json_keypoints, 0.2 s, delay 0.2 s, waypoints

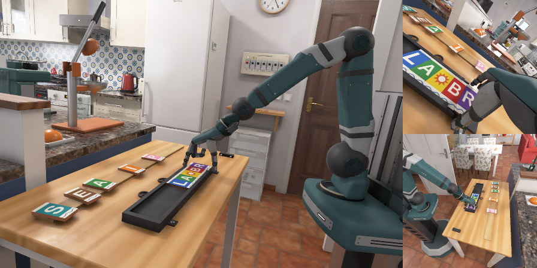R 514 -39 21, 4 12 -99, 96 -29 0, 63, tips 15 -6 124, 15 100 125, 6 44 67. Camera 512 761 308, 1 -98 -22, -99 -3 10
{"arm": {"points": [509.7, -53.5, 140.4, 474.6, -26.9, 21.4, 553.7, -51.3, 21.4], "thumb": [14.7, -5.7, 124.3], "index": [14.6, 100.3, 125.3], "middle": [6.3, 43.9, 67.4]}}

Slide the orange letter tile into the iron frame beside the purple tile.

{"arm": {"points": [513.5, -52.1, 159.3, 479.4, -26.1, 40.1, 556.8, -50.1, 40.3], "thumb": [14.7, -5.5, 124.3], "index": [15.2, 98.2, 125.4], "middle": [6.3, 43.6, 73.8]}}
